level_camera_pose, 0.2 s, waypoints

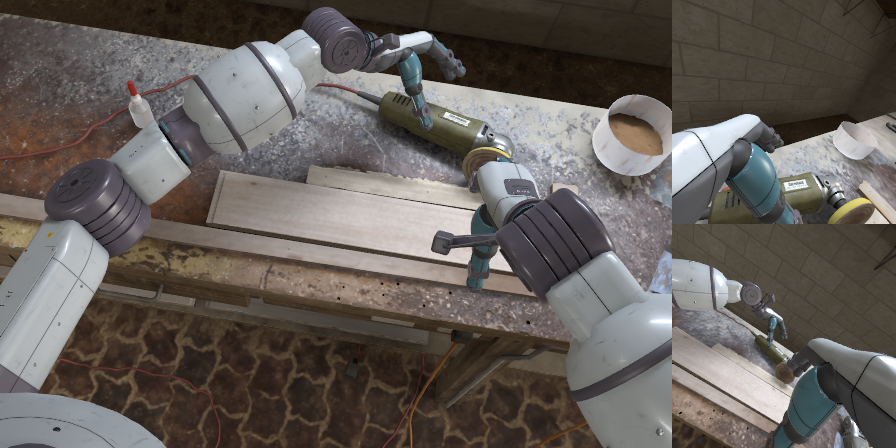R 227 757 358, 0 100 0, 16 0 99, 119, tips 21 -14 152, 30 130 154, 6 130 155. L 234 931 713, 62 69 -38, -45 -9 -89, 119, tips 21 14 151, 30 -130 154, 5 -130 155. Camera 1839, 4 90 43, 100 -5 0
R557689340500600500516500599119t500500500i500500500m500500500 L559733428562569462455491411119t500500500i500500500m500500500

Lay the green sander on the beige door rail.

L559737428562569462455491411101t500485502i500512501m500509500
